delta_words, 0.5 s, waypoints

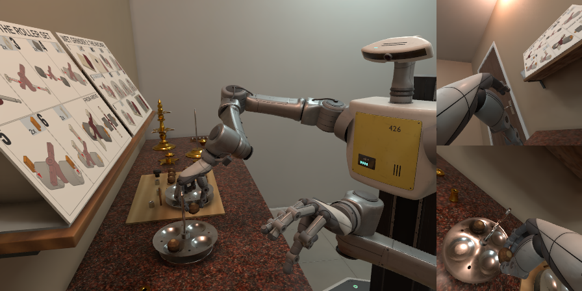R -101 442 889, 0 100 1, -99 0 -15, 27, tips 15 27 135, 26 70 136, 7 71 135, -11 47 60. L 90 321 464, -76 46 -45, 27 87 42, 104, tips 9 10 133, 25 -111 135, 7 -113 136, -11 -44 71. Base. Camera 558, -1 27 96, 100 5 0

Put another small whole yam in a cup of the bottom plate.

R right 6 down 37 near 16 tipaway 0 close 15t501511497i499493498m500497499r500499500 L right 0 tipaway 0t500500500i501498499m500501500r500500500 B500500500
